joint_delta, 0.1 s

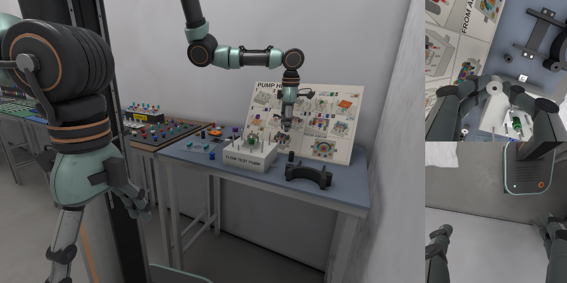R joints -44 19 125 14 -80 -79, 182 -290 137, 0 0 -100, 0 100 0, 126, tips 0 -75 146, 12 74 147, -12 74 147. L joints -1 23 90 23 -88 93, 411 376 128, 1 0 -100, 5 -100 0, 13, tips 0 16 145, 12 -15 146, -12 -15 146. Torso joints 945. Base. Camera 392 -471 374, -28 89 -35, 95 30 -2

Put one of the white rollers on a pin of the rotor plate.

R500500500500501500500 L439548591545475457487t500490496i500508497m500507498 B500500500
